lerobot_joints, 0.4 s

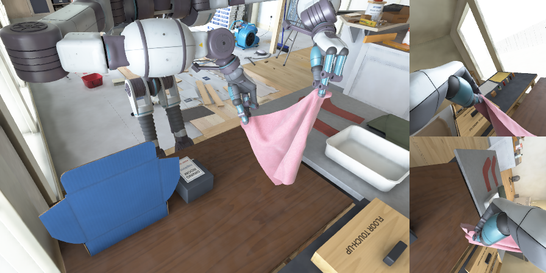R joints 108 41 -92 119 68 -57 -29, 654 -7 292, 58 -16 -80, -13 95 -29, 0, tips 21 46 154, 25 65 155, 9 56 79. L joints 124 52 -106 106 58 -26 54, 810 95 433, 33 -35 -88, -79 40 -46, 0, tips 21 -50 154, 25 -68 156, 9 -56 78. Torso joints 510. Base. Camera 1116 -518 736, -63 47 -61, 58 82 3
{"right_j1.pos": 107.6, "right_j2.pos": 41.0, "right_j3.pos": -91.9, "right_j4.pos": 118.9, "right_j5.pos": 68.2, "right_j6.pos": -57.5, "right_j7.pos": -29.2, "right_grip.pos": 0, "right_thumb_x.pos": 20.7, "right_thumb_y.pos": 46.4, "right_thumb_z.pos": 154.2, "right_index_x.pos": 25.1, "right_index_y.pos": 64.7, "right_index_z.pos": 155.2, "right_middle_x.pos": 9.0, "right_middle_y.pos": 55.9, "right_middle_z.pos": 78.6, "left_j1.pos": 123.8, "left_j2.pos": 51.6, "left_j3.pos": -105.7, "left_j4.pos": 106.2, "left_j5.pos": 57.8, "left_j6.pos": -25.6, "left_j7.pos": 54.2, "left_grip.pos": 0, "left_thumb_x.pos": 21.1, "left_thumb_y.pos": -49.8, "left_thumb_z.pos": 154.0, "left_index_x.pos": 24.8, "left_index_y.pos": -68.0, "left_index_z.pos": 156.0, "left_middle_x.pos": 8.9, "left_middle_y.pos": -56.0, "left_middle_z.pos": 78.3, "t1.pos": 509.9, "forward.pos": 0.0, "left.pos": 0.0, "turn_left.pos": 0.0}

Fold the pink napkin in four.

{"right_j1.pos": 110.6, "right_j2.pos": 42.0, "right_j3.pos": -90.8, "right_j4.pos": 117.6, "right_j5.pos": 82.4, "right_j6.pos": -61.1, "right_j7.pos": -41.1, "right_grip.pos": 0, "right_thumb_x.pos": 22.0, "right_thumb_y.pos": 58.8, "right_thumb_z.pos": 150.5, "right_index_x.pos": 26.9, "right_index_y.pos": 53.2, "right_index_z.pos": 151.5, "right_middle_x.pos": 9.0, "right_middle_y.pos": 55.9, "right_middle_z.pos": 78.5, "left_j1.pos": 129.1, "left_j2.pos": 50.3, "left_j3.pos": -114.5, "left_j4.pos": 103.7, "left_j5.pos": 76.7, "left_j6.pos": -18.2, "left_j7.pos": 35.5, "left_grip.pos": 0, "left_thumb_x.pos": 22.3, "left_thumb_y.pos": -61.7, "left_thumb_z.pos": 150.2, "left_index_x.pos": 26.7, "left_index_y.pos": -55.4, "left_index_z.pos": 152.0, "left_middle_x.pos": 8.9, "left_middle_y.pos": -56.1, "left_middle_z.pos": 78.2, "t1.pos": 508.5, "forward.pos": 0.1, "left.pos": 0.0, "turn_left.pos": 0.0}
